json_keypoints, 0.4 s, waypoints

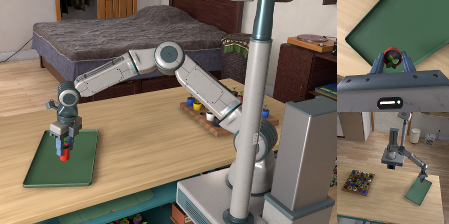R 462 514 90, 14 10 -99, 55 -83 0, 40. Base. Camera -780 771 779, 81 -44 -40, -46 -89 3
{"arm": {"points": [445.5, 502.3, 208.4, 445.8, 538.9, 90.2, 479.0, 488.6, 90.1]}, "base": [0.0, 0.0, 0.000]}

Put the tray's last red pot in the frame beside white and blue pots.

{"arm": {"points": [481.9, 358.8, 211.9, 495.2, 377.0, 93.6, 504.2, 358.2, 93.5]}}
